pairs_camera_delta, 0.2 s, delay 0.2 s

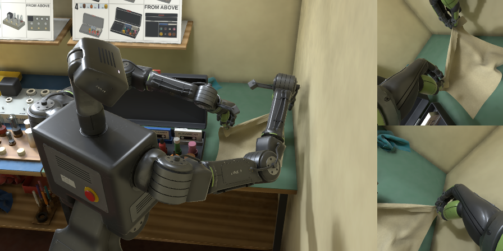R 317 -52 1634, 4 75 66, 22 -65 73, 0, tips 15 45 122, 22 56 125, 5 55 124, -12 52 122, -28 54 109. L 139 4 1649, 6 76 65, -59 55 -59, 0, tips 16 -46 121, 22 -58 125, 4 -55 123, -13 -53 122, -28 -55 110. Base. Camera 1953, -4 -77 -63

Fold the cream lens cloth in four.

R: position x=+2 y=-1 z=+3 rotation rx=+0.1 ry=+0.1 rz=+0.0 thumb thumb_x=+2 thumb_y=+13 thumb_z=-6 index index_x=-1 index_y=-9 index_z=-3 middle middle_x=+0 middle_y=-3 middle_z=-1 ring ring_x=+0 ring_y=+0 ring_z=+0 little little_x=+0 little_y=+0 little_z=+0 | L: position x=+0 y=+1 z=+1 rotation rx=-0.1 ry=-0.4 rz=+0.5 thumb thumb_x=+1 thumb_y=-11 thumb_z=-5 index index_x=-1 index_y=+11 index_z=-4 middle middle_x=+0 middle_y=+2 middle_z=-1 ring ring_x=+0 ring_y=+0 ring_z=+0 little little_x=+0 little_y=+0 little_z=+0 | base forward=+0 left=+0 turn_left=+0.0
